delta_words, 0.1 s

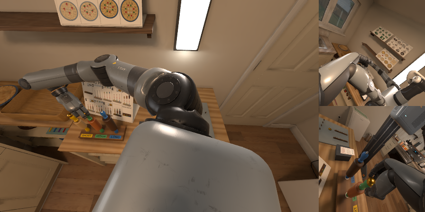R -421 540 349, 0 100 -1, 73 -1 -68, 33, tips 17 22 124, 26 71 125, 6 71 124, -13 40 67. L -206 1 -314, 55 24 80, 82 1 -57, 96, tips 17 13 122, 29 -106 123, 6 -107 125, -18 -107 121. Base. Head -71 54. Camera 836, 0 81 59, 100 0 0

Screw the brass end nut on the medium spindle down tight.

R right 0 close 7t500506500i500495500m500496500r500500500 L near 1t500500500 B500500500 E501500
